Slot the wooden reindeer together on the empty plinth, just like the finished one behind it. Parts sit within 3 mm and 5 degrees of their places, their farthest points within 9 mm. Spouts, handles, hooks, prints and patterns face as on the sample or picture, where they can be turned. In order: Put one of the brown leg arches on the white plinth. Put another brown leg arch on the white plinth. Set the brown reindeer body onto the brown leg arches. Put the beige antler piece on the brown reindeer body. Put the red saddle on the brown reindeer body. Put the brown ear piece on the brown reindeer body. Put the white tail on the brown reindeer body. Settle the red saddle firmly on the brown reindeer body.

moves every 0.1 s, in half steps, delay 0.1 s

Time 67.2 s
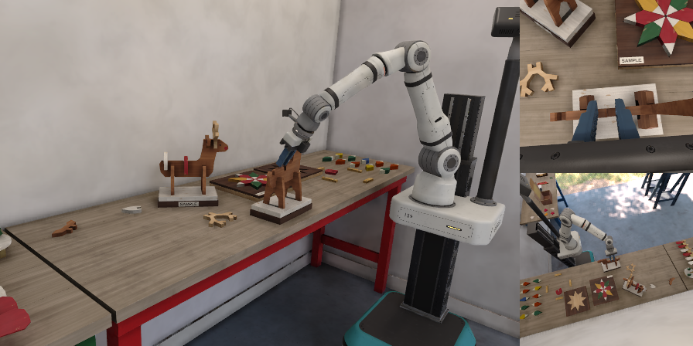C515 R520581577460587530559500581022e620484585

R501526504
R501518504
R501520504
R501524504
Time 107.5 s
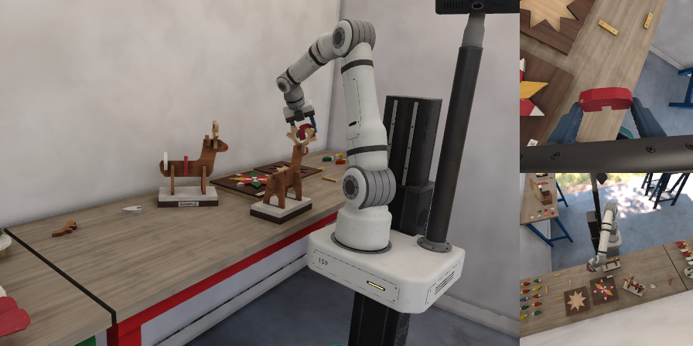C515 R547561631539586534592464484061e559478531

B507499497
B509499497
B509500498
B510500499
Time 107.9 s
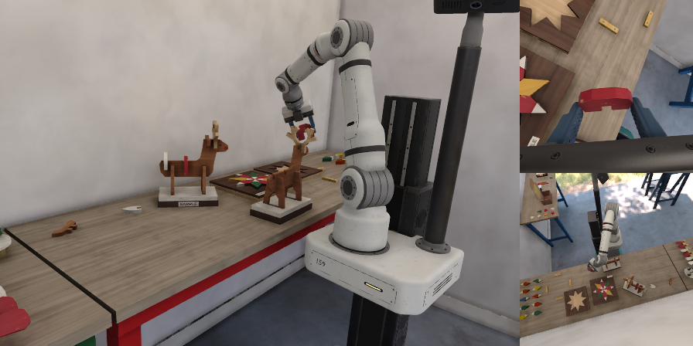C515 R545561629539586533592464484061e557478529

B510500499
B511500498
B511500498
B512500498
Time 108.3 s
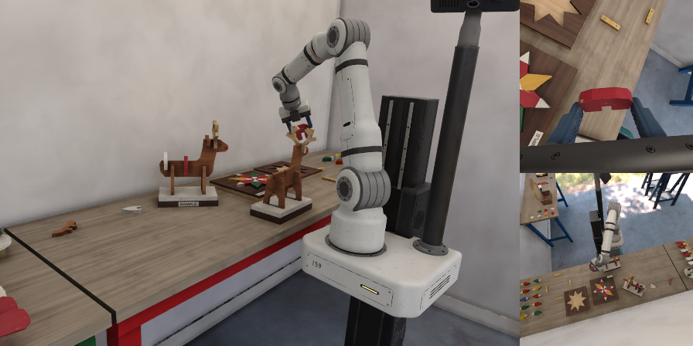C515 R542561626539586533592464484061e554478526

B512500498
B512500498
B511500498
B511500498
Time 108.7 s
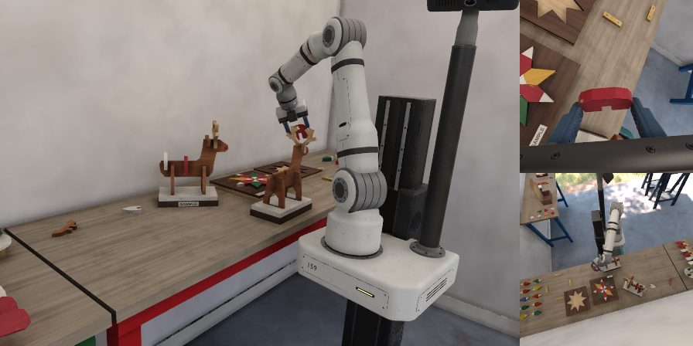C515 R539561623539586533592464483061e551478523

B511500497
B511500497
B510500497
B510500498
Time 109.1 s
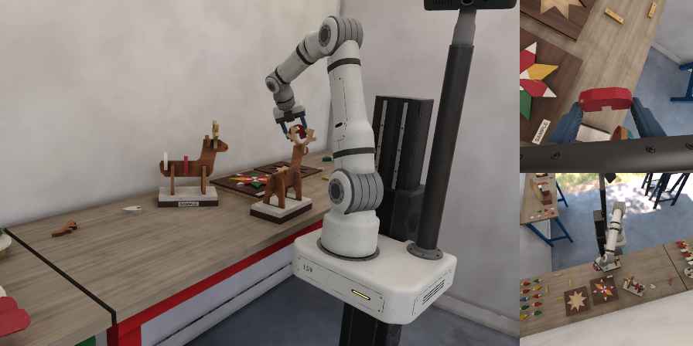C515 R536561620539586533592464483061e548478520

B509500497
B508500497
B507500497
B507500497
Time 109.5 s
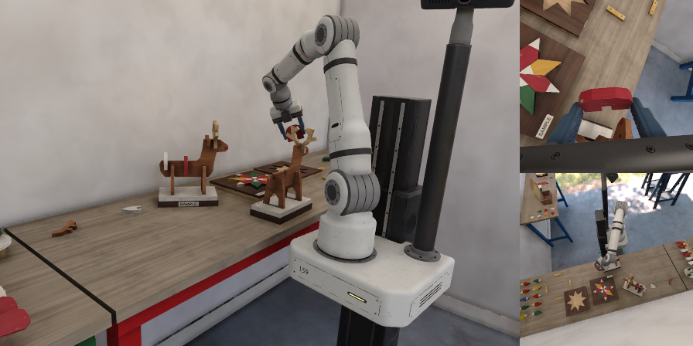C515 R534561617539586533592464483061e546478517

B506500497
B504500497
B503500497
hold
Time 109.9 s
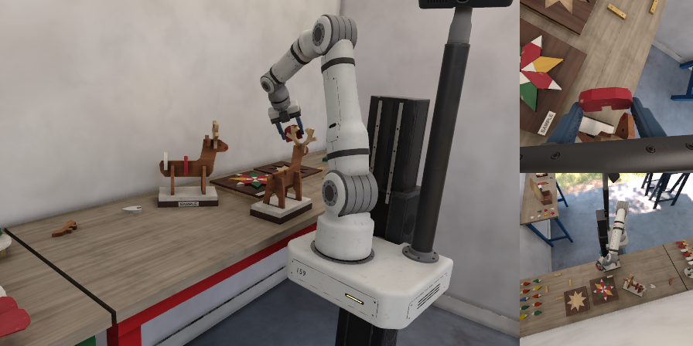C515 R533561616539586533592464483061e544478516

hold
hold
B501500497
hold
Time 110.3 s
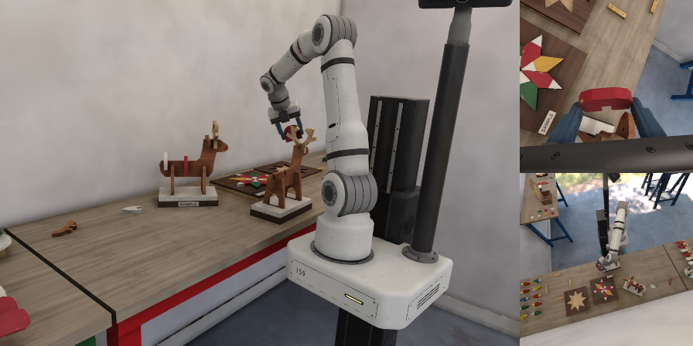C515 R533561616539586533592464483061e544478516

B501500497
B502500497
hold
B502500497
